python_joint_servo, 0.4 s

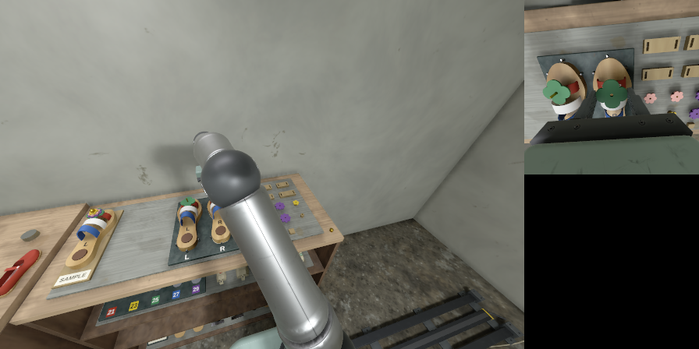R joints -33 36 -23 78 14 69 8, 602 190 122, 0 0 -100, 2 -100 0, 55. Torso joints 463. Base. Camera 17 129 624, 77 -19 -60, -24 -97 0
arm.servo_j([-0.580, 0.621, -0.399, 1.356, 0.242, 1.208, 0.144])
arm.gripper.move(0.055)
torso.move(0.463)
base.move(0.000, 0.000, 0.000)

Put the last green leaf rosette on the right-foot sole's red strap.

arm.servo_j([-0.578, 0.637, -0.391, 1.384, 0.247, 1.164, 0.139])
arm.gripper.move(0.039)
